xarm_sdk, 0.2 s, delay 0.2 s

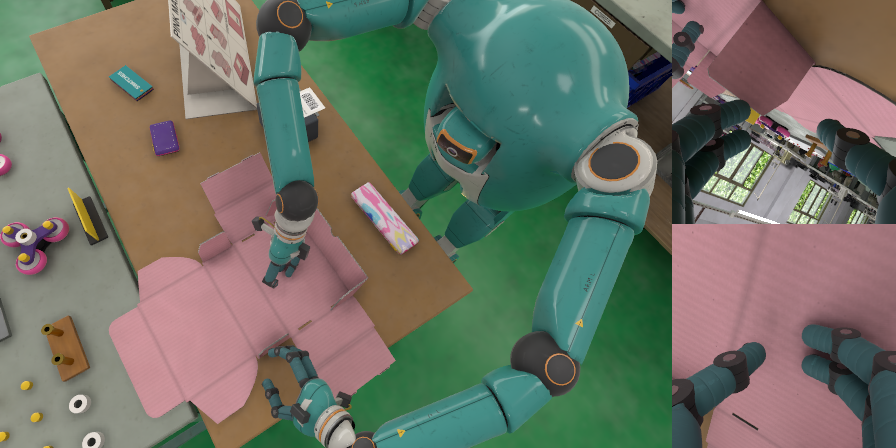R 577 10 825, 31 15 -94, -84 -43 -34, 24, tips 0 -21 145, 12 20 147, -12 20 147. L 679 180 883, 25 -82 -52, 69 52 -50, 45, tips 0 31 145, 12 -31 147, -12 -31 147. Base. Camera 653 271 1678, -26 -32 -91, -84 54 5
right.set_servo_cartesian([577.4, 9.6, 825.1, -160.1, -0.5, -63.2])
right.set_gripper_position(163)
right.move_thumb(0.0, -21.3, 145.3)
right.move_index(11.5, 20.2, 146.7)
right.move_middle(-11.5, 19.8, 146.7)
left.set_servo_cartesian([678.7, 179.5, 882.9, -136.1, 44.1, 161.1])
left.set_gripper_position(304)
left.move_thumb(0.0, 31.4, 145.3)
left.move_index(11.5, -30.6, 146.9)
left.move_middle(-11.5, -30.9, 147.1)
base.move(0.0, 0.0, 0.0)

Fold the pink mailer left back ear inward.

right.set_servo_cartesian([575.8, 9.1, 808.6, -160.4, -0.4, -63.0])
right.set_gripper_position(267)
right.move_thumb(0.0, -21.6, 145.8)
right.move_index(11.5, 30.3, 150.6)
right.move_middle(-11.5, 39.2, 150.7)
left.set_servo_cartesian([689.3, 167.6, 876.5, -117.8, 36.9, 181.0])
left.move_thumb(0.0, 31.5, 145.3)
left.move_index(11.5, -30.7, 146.8)
left.move_middle(-11.5, -31.0, 147.1)
